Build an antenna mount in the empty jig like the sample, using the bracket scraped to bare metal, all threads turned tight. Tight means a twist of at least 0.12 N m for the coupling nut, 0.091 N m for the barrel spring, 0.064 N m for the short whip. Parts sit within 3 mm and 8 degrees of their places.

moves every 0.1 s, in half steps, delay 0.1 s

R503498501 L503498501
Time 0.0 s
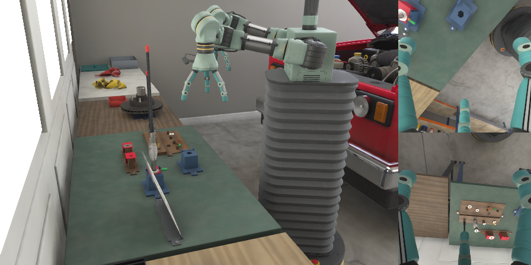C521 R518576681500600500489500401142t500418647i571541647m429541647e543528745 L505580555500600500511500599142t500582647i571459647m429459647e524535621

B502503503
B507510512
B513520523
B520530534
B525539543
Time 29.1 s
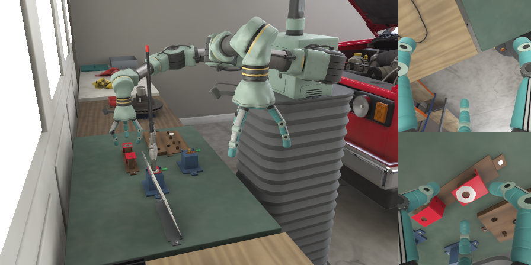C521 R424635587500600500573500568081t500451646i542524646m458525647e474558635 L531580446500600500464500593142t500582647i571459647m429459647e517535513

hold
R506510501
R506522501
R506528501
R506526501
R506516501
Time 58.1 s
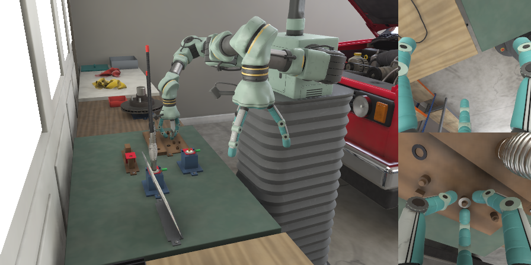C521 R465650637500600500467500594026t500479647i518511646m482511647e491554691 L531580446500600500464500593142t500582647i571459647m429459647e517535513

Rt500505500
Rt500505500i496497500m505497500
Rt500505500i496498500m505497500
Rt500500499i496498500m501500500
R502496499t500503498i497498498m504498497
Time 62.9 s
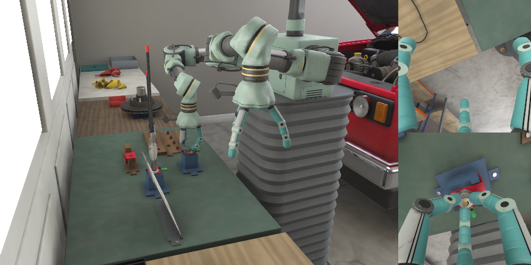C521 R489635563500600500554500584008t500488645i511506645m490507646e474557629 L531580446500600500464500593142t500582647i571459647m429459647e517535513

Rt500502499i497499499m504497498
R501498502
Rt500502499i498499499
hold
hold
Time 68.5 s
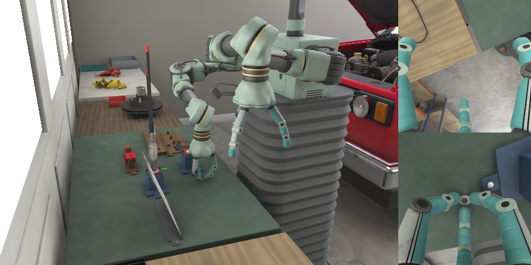C521 R501652538500600499553501585015t500485647i513508646m486508646e482571602 L531580445500600500464500593142t500582647i571459647m429459647e517535513

Rt500505500i496498500m504498500
Rt500505500i496498500m504498500
Rt500505500i496498500m504498500
R502498503t500505500i498499500m504497500
Rt500501499i497499499m503499499
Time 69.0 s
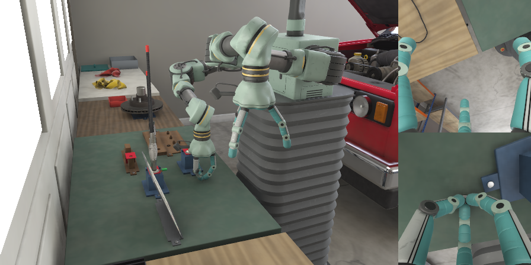C521 R501652538500600500553500585004t500492647i510506647m490505647e482571602 L531580445500600500464500593142t500582647i571459647m429459647e517535513

Rt500505497i493496496m507496496
Rt500508495i489494493m510494493
hold
hold
R500484507
R497468514
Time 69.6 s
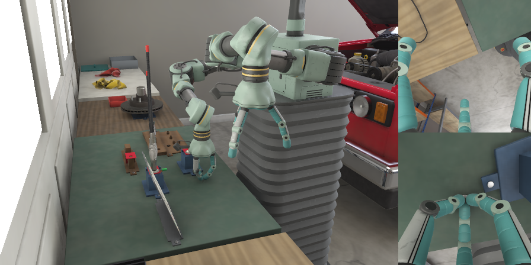C521 R501652538500600500553500585004t500492647i509506647m491505647e482571602 L531580445500600500464500593142t500582647i571459647m429459647e517536513

R487446532
R477434553
R465422572500502500500
R461416584
R462418586
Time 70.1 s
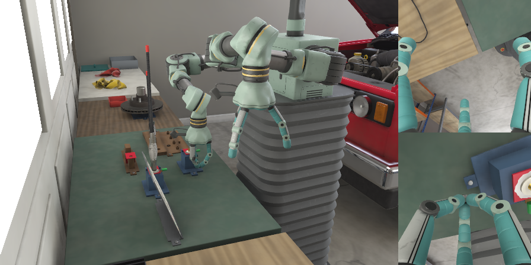C521 R497641546500600500553500585004t500492647i509506647m491505647e477563611 L531580445500600500464500593142t500582647i571459647m429459647e517535513

R467428578
R475452561
R480476543
R490504525
R496520512
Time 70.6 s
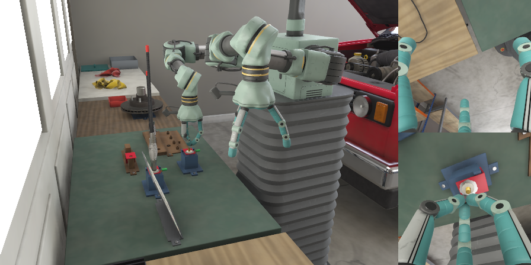C521 R489627563500600500554500584004t500492647i509506647m491505647e473552630 L531580446500600500464500593142t500582647i571459647m429459647e517535513

R500520504
hold
hold
hold
R503498501
R504502500
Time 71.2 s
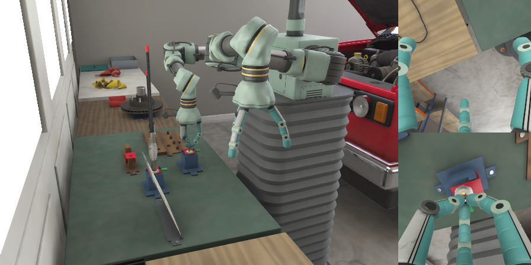C521 R489630563500600500554500584004t500492647i509506647m491505647e474554630 L531580446500600500464500593142t500582647i571459647m429459647e517535513

R503504498
R503508498
R502508499
R503510501
R504508502
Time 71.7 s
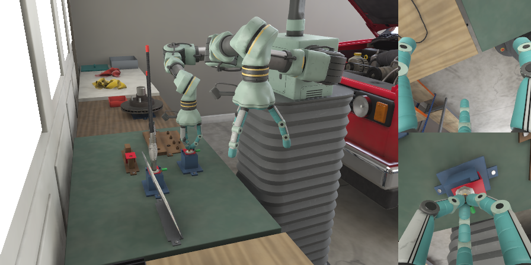C521 R489632563500600500554500584004t500492647i509506647m491505647e474555629 L531580446500600500464500593142t500582647i571459647m429459647e517535513

R504506502
hold
hold
R501498502
hold
hold
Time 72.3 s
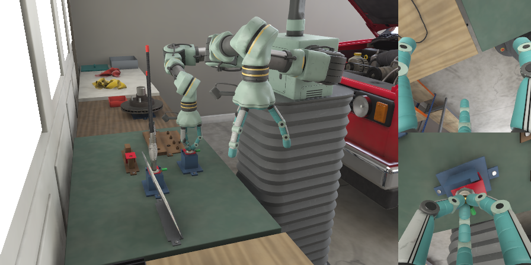C521 R489633563500600500554500584004t500492647i509506647m491505647e474556629 L531580446500600500464500593142t500582647i571459647m429459647e517535513

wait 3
Rt500508496
Rt500504497i494496496m506496496
Rt500497499i500499498m500500498
Rt500493500i504502500m496503500
Rt500492500i505502500m495503500
